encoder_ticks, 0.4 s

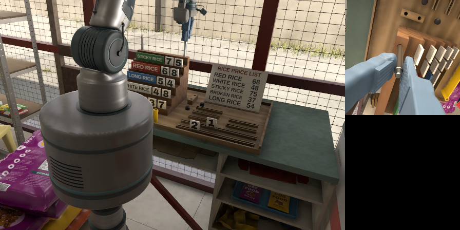R joints 3 35 80 3 65 -96, 652 -25 319, -1 5 -100, -100 -2 1, 10. Torso joints 261. Base. Camera -620 -513 594, 82 35 -45, 41 -91 5
2086,2450,2962,2080,2789,959,10,261,0,0,2048

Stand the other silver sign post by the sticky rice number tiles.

2086,2456,2968,2080,2776,958,7,261,0,0,2048
